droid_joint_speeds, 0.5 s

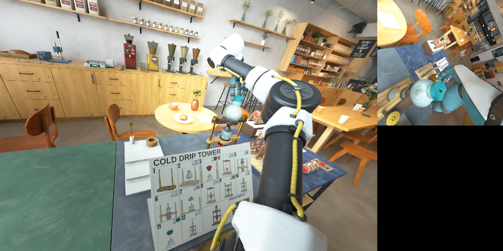R joints 9 119 63 76 -103 64, 262 -756 1170, -24 5 -97, -22 -97 1, 57, tips 14 9 124, 24 81 126, 6 82 126, -10 43 56, -22 41 52. Torso joints 205. Base. Head -57 23. Camera 129 -84 1324, 42 -77 -47, -83 -54 14

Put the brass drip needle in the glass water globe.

[-0.01, 0.01, 0.00, 0.01, 0.00, 0.00, 0.31, 0.000, 0.006, 0.000, 0.000, -0.003, 0.000, 0.000, -0.003, 0.000, 0.000, 0.000, 0.010, 0.000, 0.000, 0.006, 0.000, 0.000, 0.000, 0.000, 0.00, 0.00]
